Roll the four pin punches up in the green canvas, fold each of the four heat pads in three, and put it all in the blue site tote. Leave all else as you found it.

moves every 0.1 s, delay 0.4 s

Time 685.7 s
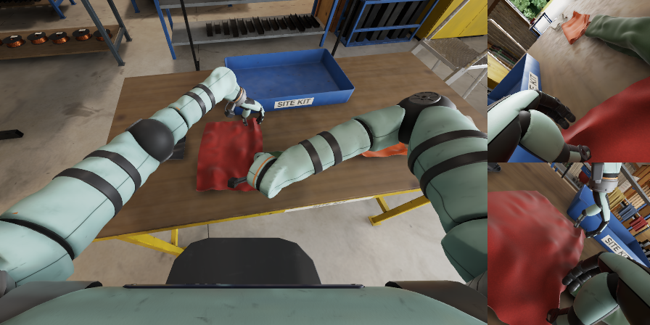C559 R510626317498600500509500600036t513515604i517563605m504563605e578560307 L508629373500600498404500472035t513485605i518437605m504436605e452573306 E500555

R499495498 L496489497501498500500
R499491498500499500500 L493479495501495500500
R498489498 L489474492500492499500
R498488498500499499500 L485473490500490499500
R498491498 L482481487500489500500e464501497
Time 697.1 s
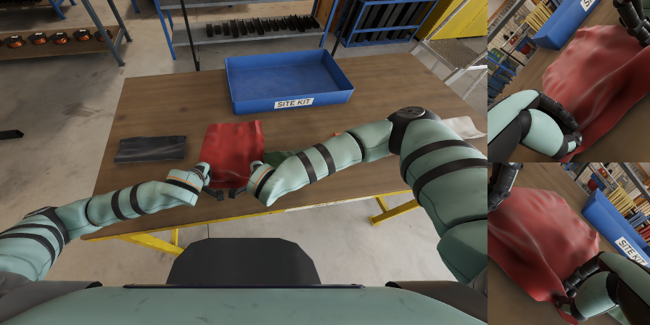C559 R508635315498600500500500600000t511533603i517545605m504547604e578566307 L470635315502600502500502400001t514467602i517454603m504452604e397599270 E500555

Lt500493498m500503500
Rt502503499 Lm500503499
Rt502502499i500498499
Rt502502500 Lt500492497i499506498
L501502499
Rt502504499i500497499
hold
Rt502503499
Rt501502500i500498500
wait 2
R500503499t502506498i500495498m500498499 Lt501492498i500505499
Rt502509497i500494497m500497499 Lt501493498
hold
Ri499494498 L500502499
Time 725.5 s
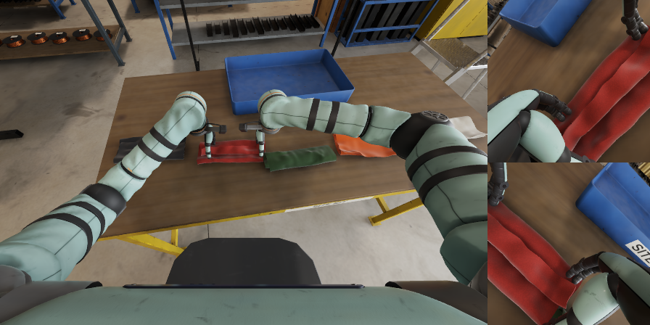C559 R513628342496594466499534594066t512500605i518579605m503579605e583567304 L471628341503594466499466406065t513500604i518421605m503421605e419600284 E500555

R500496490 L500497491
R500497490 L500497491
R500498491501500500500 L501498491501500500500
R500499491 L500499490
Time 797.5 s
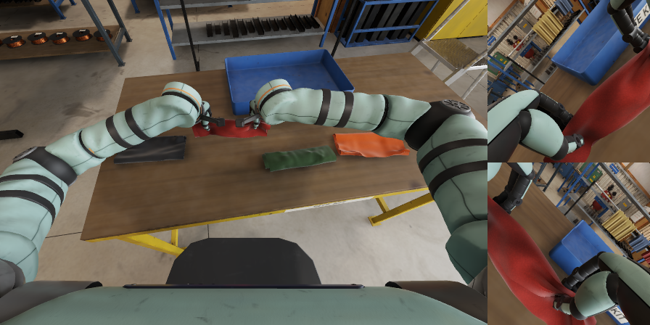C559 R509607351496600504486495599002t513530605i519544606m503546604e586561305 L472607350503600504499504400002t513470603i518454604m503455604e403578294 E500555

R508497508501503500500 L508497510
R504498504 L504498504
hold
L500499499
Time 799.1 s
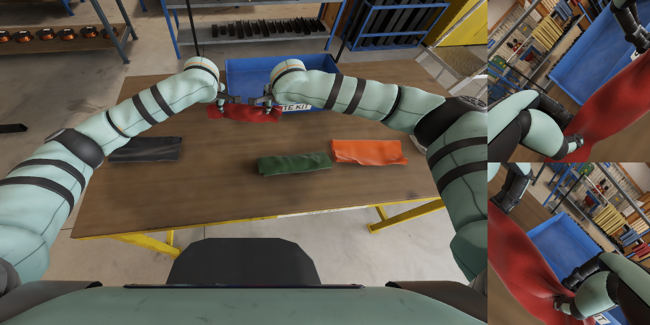C559 R519603364497600506496494600002t513530605i519544606m503546604e588559303 L483604365504600505495505400002t513470603i518454604m503455604e415575303 E500555

B514465518
B509477512
hold
hold
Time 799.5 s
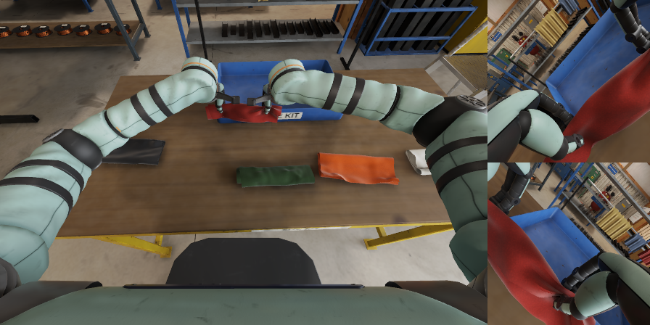C559 R517604363496600506496494600002t513530605i519544606m503546604e585559302 L481604364503600505495505400002t513470603i518454604m503455604e411575301 E500555

hold
hold
L503499500500501500500
R505500501
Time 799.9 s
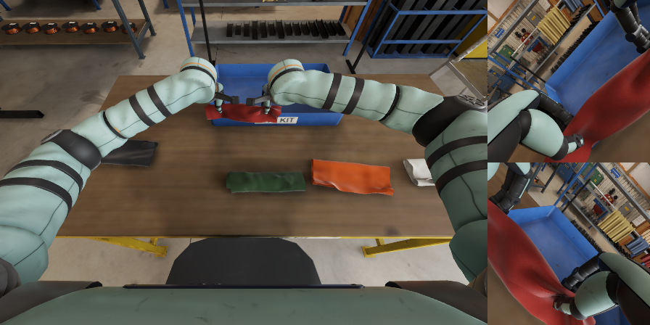C559 R516604362496600506496494600002t513530605i519544606m503546604e585558303 L480604364503600505495505400002t513470603i518454604m503455604e412575300 E500555

L502498500
hold
hold
hold
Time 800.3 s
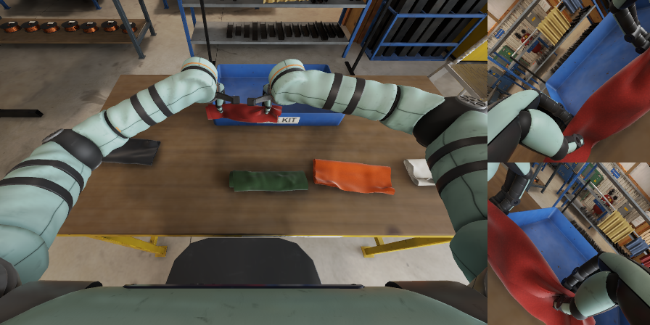C559 R518604363496600506496494600002t513530605i519544606m503546604e588559304 L481604364504600505494505400002t513470603i518454604m503455604e415575302 E500555

hold
hold
R501499505 L501499505
R501499512 L501498511
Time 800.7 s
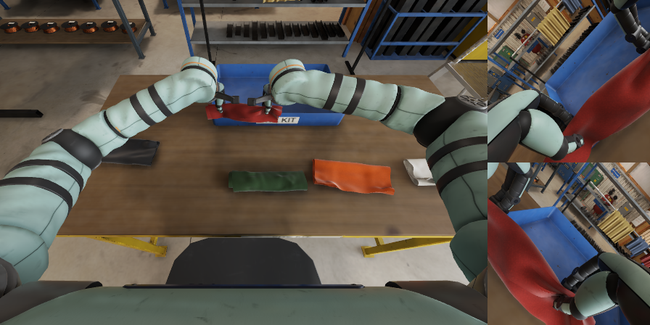C559 R518604363496600506496494600002t513530605i519544606m503546604e588559304 L481604364504600505494505400002t513470603i518454604m503455604e414575301 E500555

R501498517 L501498517
R502498521 L501499521
R502499522 L502499522
R502499521500499500500 L502499521501499500500
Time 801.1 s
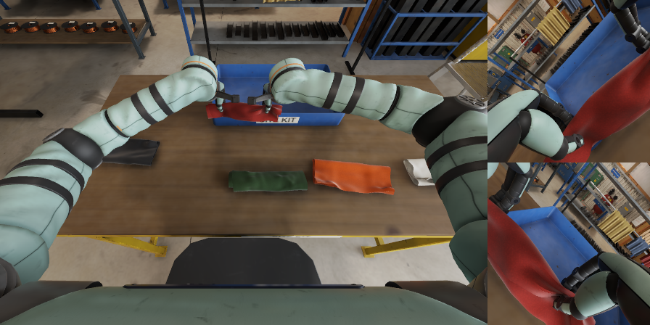C559 R518604365496600506496494600002t513530605i519544606m503546604e588559304 L481604366504600505494505400002t513470603i518454604m503455604e415575302 E500555

R502499521 L503499520
R502500520 L503500520
R503502520 L503503520
R503506521500500500500 L502506520500500500500
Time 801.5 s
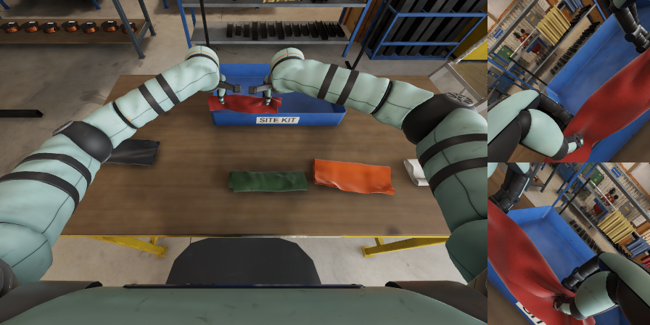C559 R519604374496600505496495600002t513530605i519544606m503546604e584559306 L482604376504600504494505400002t513470603i518454604m503455604e420572304 E500555

R503510519 L502510519
R502514516500500500500 L502514516500500500500
R501517510499500500500 L501516510500500500500
R500518504 L501518504500500500500
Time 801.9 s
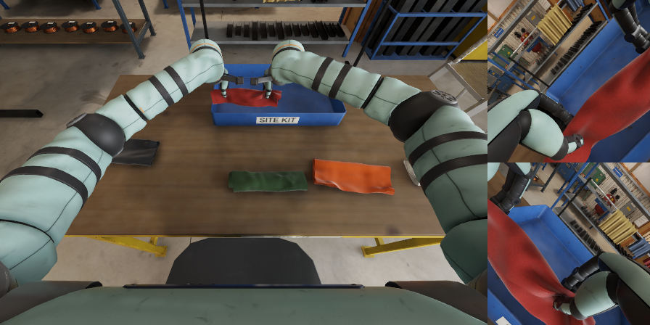C559 R520605384496600504495495600002t513530605i519544606m503546604e579559307 L484606385504600504495504400002t513470603i518454604m503455604e427570307 E500555

R500520500 L500521501499500500500
R500522499500500500500 L500522500
R500523499 L499522499
R500521499 L500521498
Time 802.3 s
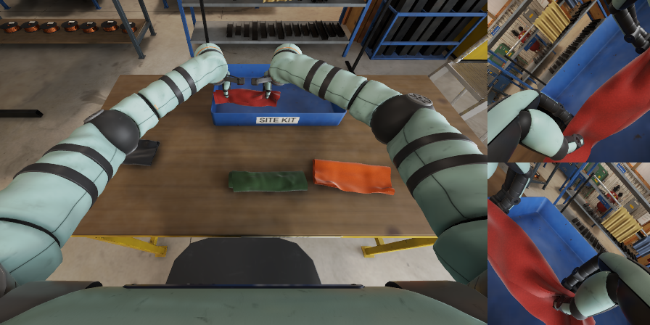C559 R521613391496600502495497600002t513530605i519544606m503546604e571561308 L484613392503600503495503400002t513470603i518454604m503455604e435569308 E500555

R500518499 L500518498
R500515498 L499515498500500500500
R500511498500500499500 L499511498
R500507498 L500507498
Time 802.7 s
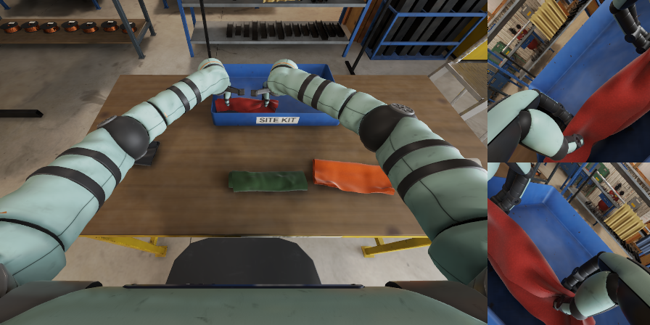C559 R521623391496600502495498600002t513530605i519544606m503546604e568566308 L484623392503600502495502400002t513470603i518454604m503455604e439572307 E500555

hold
R500500498
hold
hold
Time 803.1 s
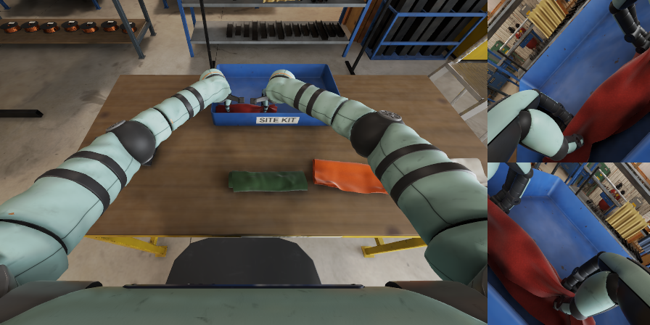C559 R521630391497600502495498600002t513530605i519544606m503546604e565570307 L484630392504600502495502400002t513470603i518454604m503455604e441574306 E500555

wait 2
R500498498
L499498498
R500498498
hold
R500498498
hold
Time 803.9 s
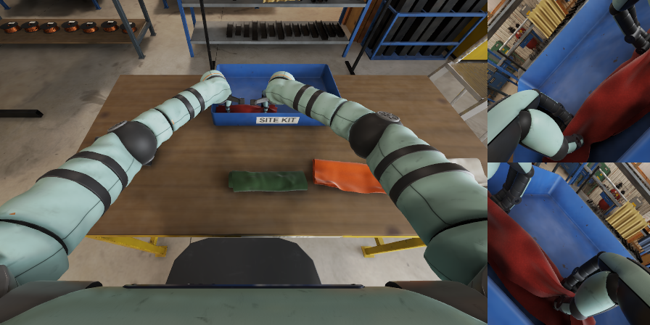C559 R521631391497600502495498600002t513530605i519544605m503546604e564570307 L484631392504600502495502400002t513470603i518454604m503455604e442575306 E500555

hold
R500499498 L499500498
R500501498 L499501498
R500502498 L500502498
R500502498 L500502498
hold
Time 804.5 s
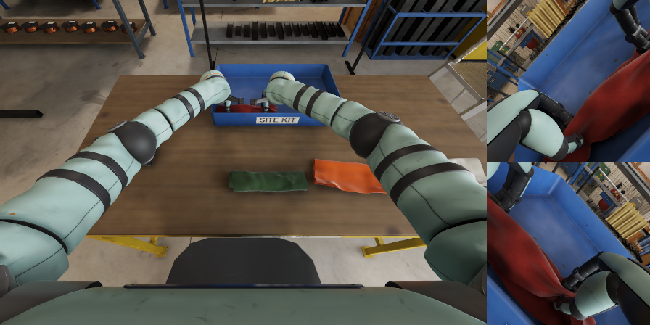C559 R521631391497600502495498600002t513530605i519544605m503546604e565570307 L484631392504600502495502400002t513470603i518454604m503455604e442575306 E500555

hold
hold
Rt501515495i498492497m500499500 Lt501489496i499507497m501502499
Rt500501499i499505500m500509501 Lt500500499i500496501m500492501
